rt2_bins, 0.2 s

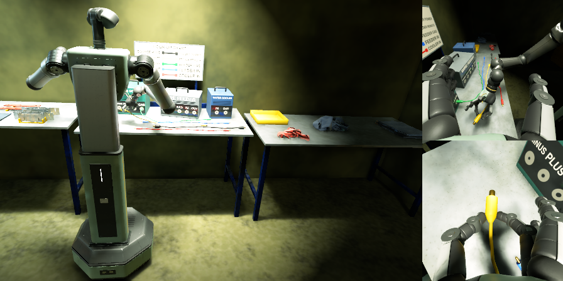R 547 -30 955, 41 51 -76, 85 -53 10, 15, tips 0 -20 144, 23 77 145, 0 13 146, -23 77 145. L 489 62 1319, -5 -99 -15, -100 6 -6, 126, tips 0 76 145, 23 -74 147, 0 -74 147, -23 -74 147. Base. Camera -1596 -407 1669, 90 -14 -41, -12 -99 7

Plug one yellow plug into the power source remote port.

0 136 123 129 124 124 100 254 128 128 128 128 128 128 128 128 128 128 128 128 128 128 128 128 128 128 0 128 128 128 128 128 128 128 128 128 128 128 128 128 128 128
